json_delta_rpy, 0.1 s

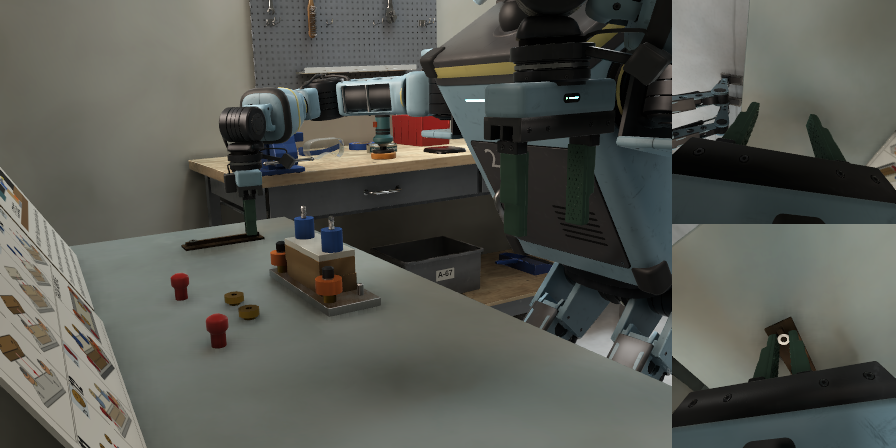R 475 -394 23, 0 0 -100, 23 97 0, 14. L 444 373 167, 0 0 -100, 100 -1 0, 65. Base. Camera 864 785 290, -43 -88 -21, -89 45 -5

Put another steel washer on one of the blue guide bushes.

{"right": {"position": {"x": 0.0, "y": 0.0, "z": 11.0}, "grip": 0.00}}
